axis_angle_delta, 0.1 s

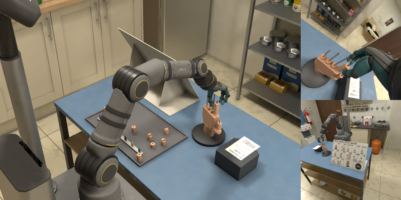R 623 25 198, 2 -2 -100, 95 -30 2, 28, tips 13 19 105, 21 60 106, 5 60 105. Base. Camera -356 -737 1111, 52 61 -59, 76 -65 0

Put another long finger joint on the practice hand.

position: 0.0 0.1 3.1; rotation: -0.03 -0.08 1.00 0.3; gripper: 2.9; thumb: 0.0 -0.1 0.0; index: 0.0 0.0 0.0; middle: 0.0 0.1 0.0
base: 0.0 0.0 0.0
